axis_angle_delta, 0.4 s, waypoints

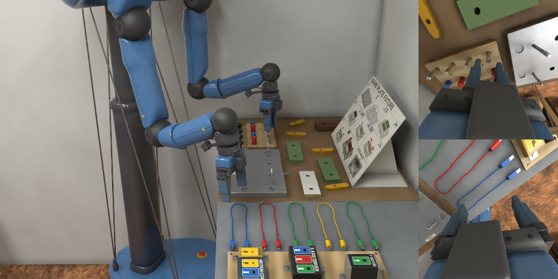R 476 -329 138, 13 -4 -99, -4 -100 3, 94. L 374 232 96, 1 0 -100, -7 -100 0, 30. Base. Camera 1046 -1546 964, -42 79 -44, 89 46 -3

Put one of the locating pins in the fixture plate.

right position: 0.0 0.0 0.0
left position: 0.1 0.0 -4.9; rotation: 0.63 0.77 0.02 0.5
base: 0.0 0.0 0.0
